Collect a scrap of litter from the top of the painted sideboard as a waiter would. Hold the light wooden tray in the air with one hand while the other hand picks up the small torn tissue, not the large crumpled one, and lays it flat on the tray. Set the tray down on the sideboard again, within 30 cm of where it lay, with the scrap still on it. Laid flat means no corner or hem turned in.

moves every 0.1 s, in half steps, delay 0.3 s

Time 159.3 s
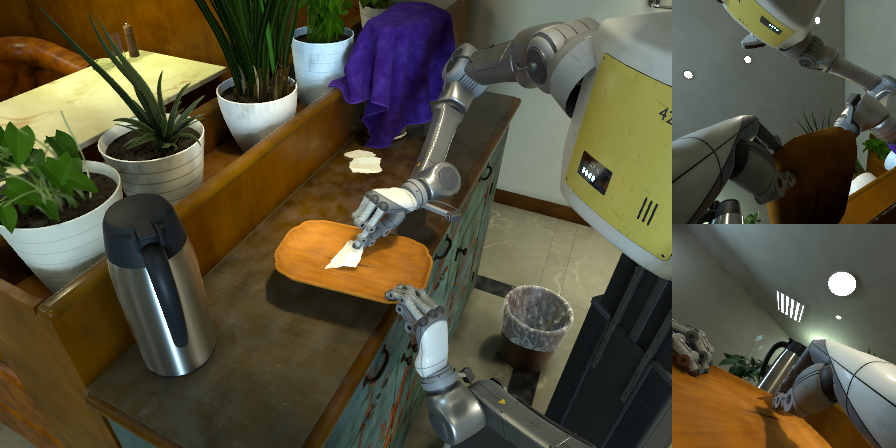C538 R511657442439565455450424458000t517542635i518556636m507548568r489547560e579609551 L526667416438488578481598500001t517460633i525441634m502445634r488439629e602659319

Rt502515495 Lt494461480
Rt502515495 Lt494461479m498510494
Rt502515495 Lt495461479m498511494
Rt502515495 Lt495461479
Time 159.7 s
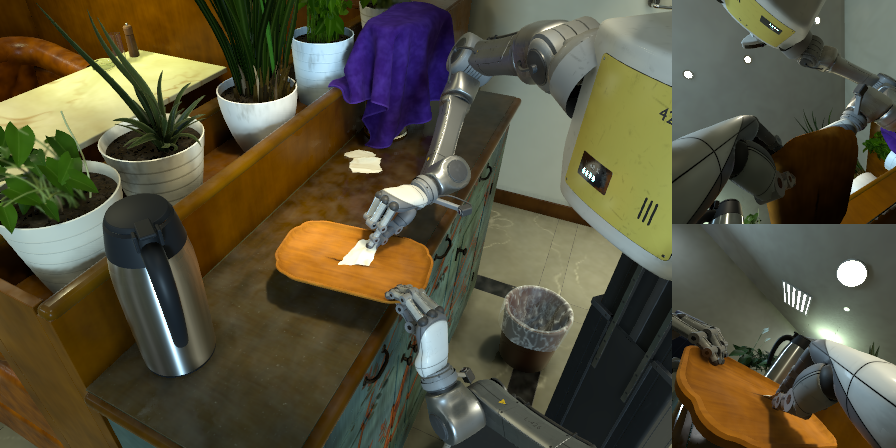C538 R516659445442569457446428456000t517542635i518556636m507548568r489547560e580605552 L526667416438488578481598500001t517460633i525441634m508444634r489438630e602659319

Rt501512496i502490496m500500502r500499501 Lt495461479m499513493
Rt500503498i500500499m500499506r500498505 Lt495461479m499514492
Rt499494499i499508500m500499509r500496508 Lt495461479m499512493
Rt499491499i499510499r500499507 Lt494461480i497515494m496508496
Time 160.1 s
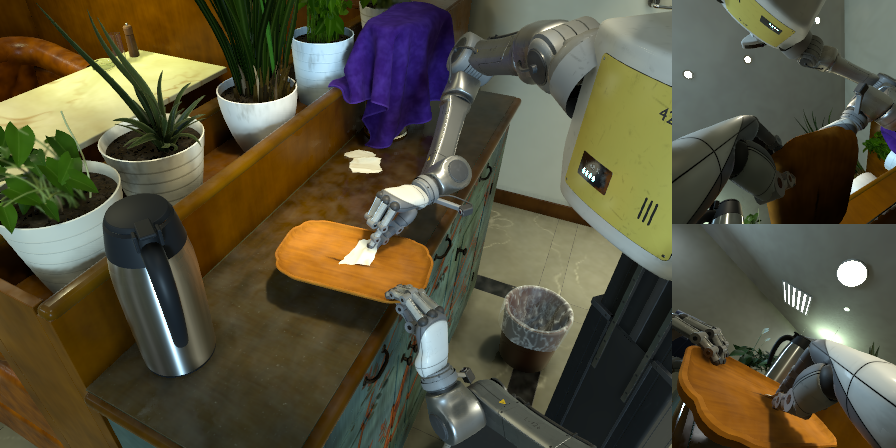C538 R516659445442569457446428456000t517542635i518556636m507548568r489547560e580605552 L526667416438488578481598500001t517460633i525441634m506444634r489438630e603659319

Rt499491500i499510500m500500503r500499506 Lt494461479m496509495
Rt499496500i499505500m500500502r500500504 Lt495461479m497511494
Rm500500502 Lt495461479i498516493m499513492
R504498500m500500502 Lt495461479m499514492
